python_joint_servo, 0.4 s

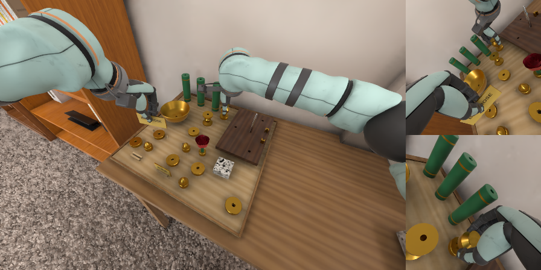R joints 115 43 -76 74 87 -91 97, 745 -78 51, 0 0 -100, 99 -16 0, 27, tips 13 17 105, 18 57 105, 4 56 106. L joints 111 72 -62 114 103 -90 77, 603 130 130, 0 0 -100, -94 35 0, 0, tips 13 -35 104, 17 -46 105, 3 -45 105. Torso joints 47. Base. Head 0 21. Camera 317 0 373, 68 0 -73, 0 -100 0
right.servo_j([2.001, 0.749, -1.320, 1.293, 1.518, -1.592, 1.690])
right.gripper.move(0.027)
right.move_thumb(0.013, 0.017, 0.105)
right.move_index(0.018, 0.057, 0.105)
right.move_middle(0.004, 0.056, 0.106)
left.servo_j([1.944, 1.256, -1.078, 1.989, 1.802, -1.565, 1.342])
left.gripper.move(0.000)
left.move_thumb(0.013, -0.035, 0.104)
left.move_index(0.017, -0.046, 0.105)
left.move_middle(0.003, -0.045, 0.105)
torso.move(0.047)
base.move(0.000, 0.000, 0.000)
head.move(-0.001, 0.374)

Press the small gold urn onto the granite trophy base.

right.servo_j([2.030, 0.773, -1.305, 1.318, 1.563, -1.634, 1.689])
right.gripper.move(0.010)
right.move_thumb(0.014, 0.033, 0.101)
right.move_index(0.018, 0.047, 0.103)
right.move_middle(0.003, 0.052, 0.103)
left.servo_j([1.945, 1.257, -1.078, 1.990, 1.803, -1.565, 1.343])
left.move_thumb(0.014, -0.047, 0.099)
left.move_index(0.017, -0.037, 0.102)
left.move_middle(0.004, -0.040, 0.103)
